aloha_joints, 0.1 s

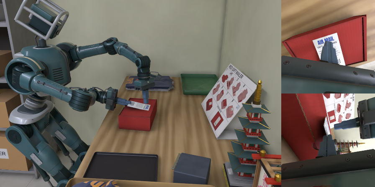R joints 77 14 -110 115 -7 -103 18, 491 -6 94, 98 -1 -17, 17 0 98, 0. L joints 105 0 -116 52 117 -73 16, 586 -10 114, 9 -7 -99, -51 -86 2, 0. Torso joints 314. Base. Camera 785 -1233 617, -17 92 -35, 98 18 -1
[1.838, -0.004, -2.019, 0.916, 2.048, -1.283, 0.283, 0.00, 1.343, 0.244, -1.915, 2.000, -0.130, -1.798, 0.306, 0.00, 0.314, 0.000, 0.000, 0.000]

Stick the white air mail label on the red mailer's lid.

[1.810, 0.000, -2.025, 0.927, 2.027, -1.256, 0.292, 0.00, 1.335, 0.240, -1.920, 1.992, -0.137, -1.796, 0.311, 0.00, 0.315, 0.000, 0.000, 0.000]
